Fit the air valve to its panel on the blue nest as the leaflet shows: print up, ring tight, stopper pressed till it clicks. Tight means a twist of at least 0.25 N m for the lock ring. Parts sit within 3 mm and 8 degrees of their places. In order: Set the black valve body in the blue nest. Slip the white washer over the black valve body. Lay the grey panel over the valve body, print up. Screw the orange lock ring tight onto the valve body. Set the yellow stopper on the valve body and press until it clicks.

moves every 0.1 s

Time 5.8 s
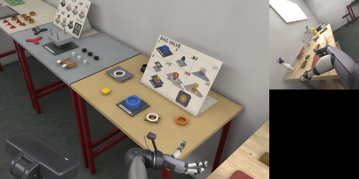C536 R549674401581504559558510419081t513490603i518589604m503590605r489590602e500679322

R499499501
Rm500499500
Ri498500500m500484499r500491501
Ri496500500m500463488r500464495
Ri496500500m501452468r502446473
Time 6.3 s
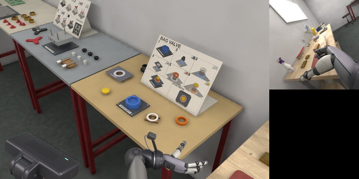C536 R549674401581504559558510419074t513490603i515589604m503563600r489567602e499679322

Ri497500500m502464463r502456456
R499500500m502483472r502479460
hold
Rm500498494
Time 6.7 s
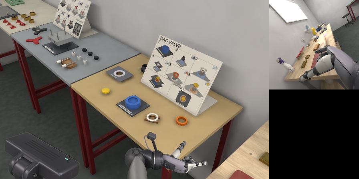C536 R549674401581505559558510419061t513490603i513589604m505536566r491534558e500679322

Rm500500496r500500497
R499497501
R499491501e500492500
R499482501e500483500
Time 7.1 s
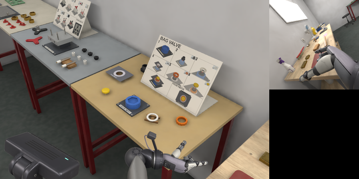C536 R549673401581505559558510419061t513489603i513589604m505537563r491534556e499678322

R499473501e500475500
R499466500e499470500
R499465500e499469500
R499467501e499469500
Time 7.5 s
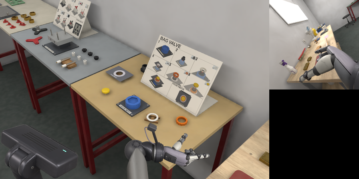C536 R549663401581505559558510419061t513489603i513589604m505537563r491534556e499670322

R499468501e500470500
R499470501e500470500
R499470500e500470500
R499470500e500470500
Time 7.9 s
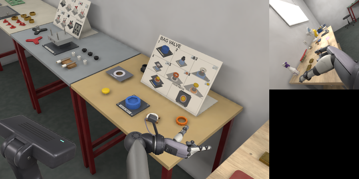C536 R549653401581505559558510419061t513489603i513589604m505537563r491534556e499661322

R499473500e501471500
R499479501e502475500
hold
hold
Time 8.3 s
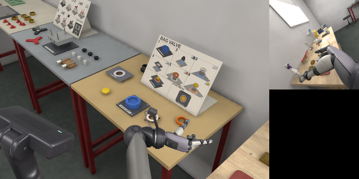C536 R549647401581504559558510419061t513489603i513589604m505537563r491534556e500653322

hold
hold
hold
B500502500
B501507501
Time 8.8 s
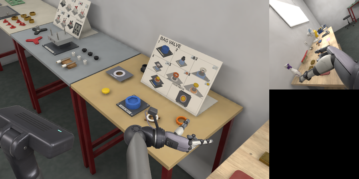C536 R549647401581505559558510419061t513489603i513589604m505537563r491534556e500652322

R499499501 B503513502
B504519503
B505525503
B506530504
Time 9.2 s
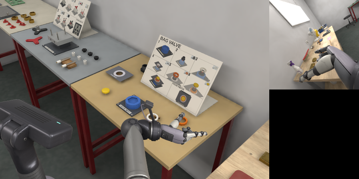C536 R546647411580504560559510420061t513489603i513589604m505537563r491534556e497652330

B507536505
B508541506
B509546506
B510550507
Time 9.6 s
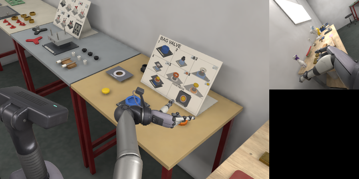C536 R539647430579504561561510421061t513489603i513589604m505537563r491534556e492652347

B511555508
B511559509
B512563509
B513566509
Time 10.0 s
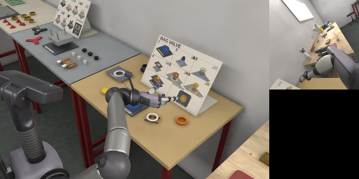C536 R528647457577504563563510423061t513489603i513589604m505537563r491534556e484652372

B513569509
B513571510
B514572510
B515574510
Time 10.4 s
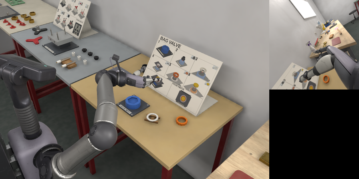C536 R515647489576504565565510424061t513489603i513589604m505537563r491534556e473652402

B515575510
B514576511
B514575511
B514575511
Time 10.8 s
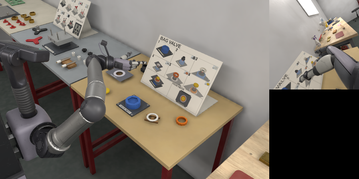C536 R500647522574504568567510426061t513489603i513589604m505537563r491534556e461652434

B514574510
B514573510
B514571510
B513568509
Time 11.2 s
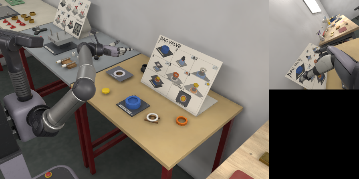C536 R486647550572505569569510428061t513489603i513589604m505537563r491534556e448652464

B512565509
B512562509
B512559508
B511555507
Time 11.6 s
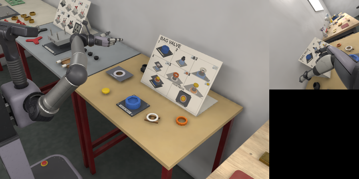C536 R471647580570505571571510430061t513489603i513589604m505537563r491534556e436652490

B510550507
B509545507
B508540506
B507535505
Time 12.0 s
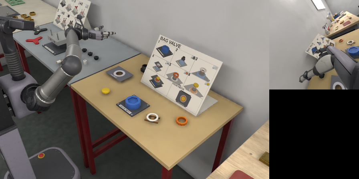C536 R460647598569505573572510431061t513489603i513589604m505537563r491534556e427652509

B506530504
B504524503
B503518502
B502512502
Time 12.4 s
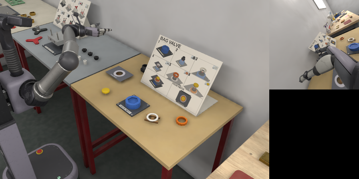C536 R455647608568504573573510432061t513489603i513589604m505537563r491534556e422652520

B502507501
hold
hold
hold
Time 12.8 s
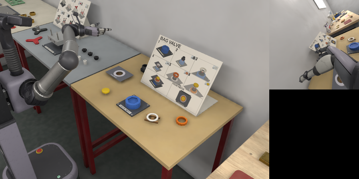C536 R455647609568505573573510432061t513489603i513589604m505537563r491534556e421652521

hold
hold
R505507501498500502500t500505501i500496501
R512515500496501503500t500512501i500489501
R522526500493502506500t500512501i500487501
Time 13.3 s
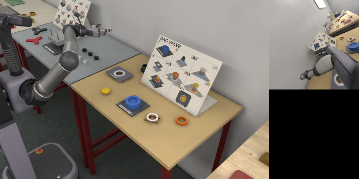C536 R457650609568507573572510432049t513497605i513581605m505537563r491534556e422653521

R530535500490502508500t500506500i500494500
R536542500488502510500t500505500i500496500
R541548500486502511500t500509500i500491500m500500499r500500499
R544551500486503512500t500503500i500498500m500500499r501500500
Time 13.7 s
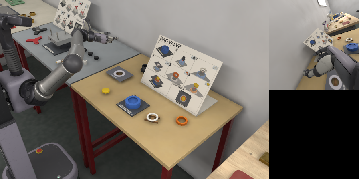C536 R466661608568521570570509429039t513504605i513574605m505537562r491534555e425657522

R545552500485503512500m499500500
R545552500485503512500m500500501
R545552500485503512500t500498500
R544553500485503512500r499500500
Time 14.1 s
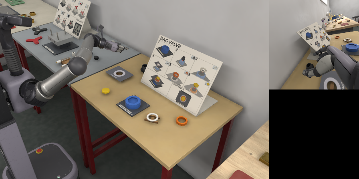C536 R482680608566543562566505425039t513504605i513574605m505537563r492534555e429662525

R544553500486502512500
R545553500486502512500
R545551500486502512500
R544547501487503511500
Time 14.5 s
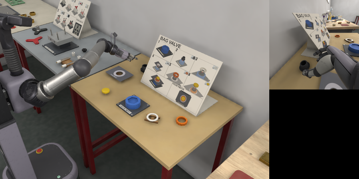C536 R497698608560560552564502423039t513504605i513574605m505537563r491534555e433668531

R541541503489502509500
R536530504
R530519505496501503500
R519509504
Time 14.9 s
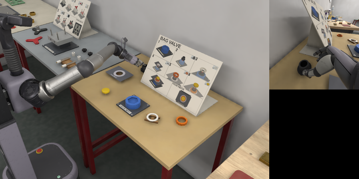C536 R508708609557568546562500422039t513504605i513574605m505537563r491534555e434675540

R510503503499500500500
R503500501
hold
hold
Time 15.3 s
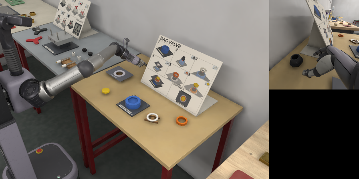C536 R510708610557568546563500422039t513504605i513574605m505537563r491534555e434677542

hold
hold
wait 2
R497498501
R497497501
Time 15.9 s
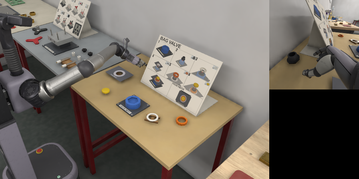C536 R510708610557568546563500422039t513504605i513574605m505537563r491534555e434677542

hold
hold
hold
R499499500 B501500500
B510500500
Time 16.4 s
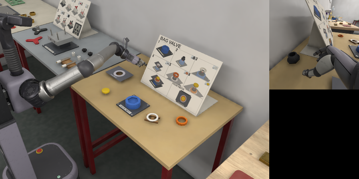C536 R509708610557568546563500422039t513504605i513574605m505537563r491534555e434676542

B524500500
B535500500
B535500500
B525500500
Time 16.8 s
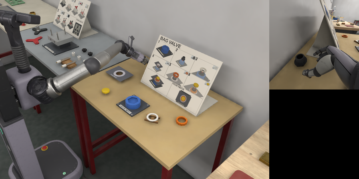C536 R517708617557568546563500422039t513504605i513574605m505537563r491534555e443677550

hold
hold
hold
hold
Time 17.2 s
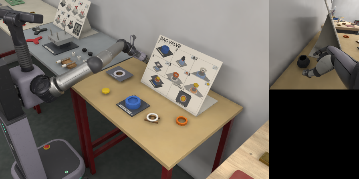C536 R520707619557568546562500422039t513504605i513574605m505537563r491534555e445676551

hold
hold
hold
R507500500501501498500t500503500i500497500
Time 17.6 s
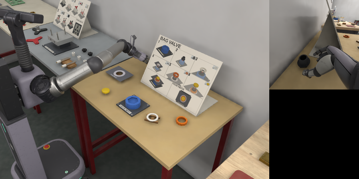C536 R520708619557568546563500422039t513504605i513574605m505537563r491534555e445677552

R516502501503503496500t500505500i500494500m500500499
R526509503504505494500t501518499i501481499m500500497r500501498
R531514505506506492500t500503500i500495500m500500499r501500500
R527520507505505492500t499498500i499504500m500500501
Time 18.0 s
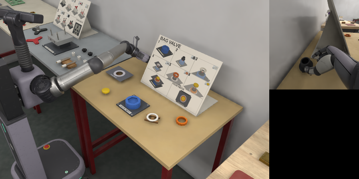C536 R527710620562564546559500419022t513515604i514561605m505537561r491534554e445681556

R521523508505504493500t499493500r500500501
R513521507503503495500m500500501
R508517506502502496500t500498500i500502500
R504511504
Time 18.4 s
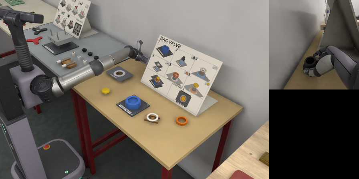C536 R533717622567558546556500417033t512508604i512571605m505537563r492534555e443689563

hold
hold
hold
hold
R498499499t500504500i500496500
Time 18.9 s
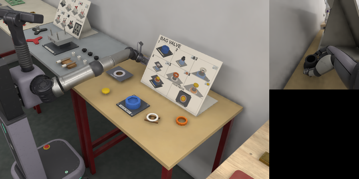C536 R534718623568557546556500417034t512507605i513571605m505537563r492534555e443690565

R498498499t500505500i500495500
R497492498t500505500i500495500
R494486499t500504500i500495500
R488479497t500504500i500495500
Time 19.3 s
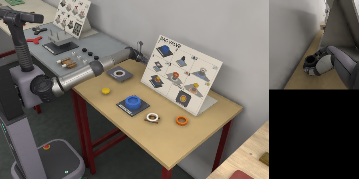C536 R534717622568557546556500417027t512512605i513566605m505537563r492534555e443689564

R480475494501501501500t500504500i500495500
R470476489t500504500i500495500
R463480486
R463486486500500500500t501507499i501492499m500500498r500500498
